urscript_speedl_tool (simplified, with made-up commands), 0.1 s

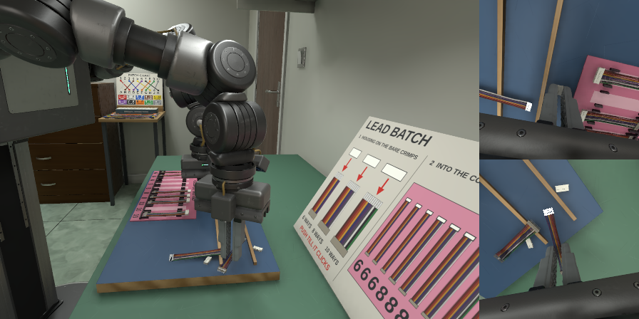R -7 277 407, 0 100 0, 93 0 -36, 9. L -78 304 650, 1 100 0, -99 1 -13, 7. Camera 339, 1 28 96, 100 -2 0

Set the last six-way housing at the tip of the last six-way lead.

right: speedl(in_tool([0.000, 0.000, 0.000, 0.00, 0.00, 0.00]), a=5)
right: rq_move(255)
left: speedl(in_tool([0.006, -0.002, 0.003, 0.00, 0.00, 0.00]), a=5)
left: rq_move(204)
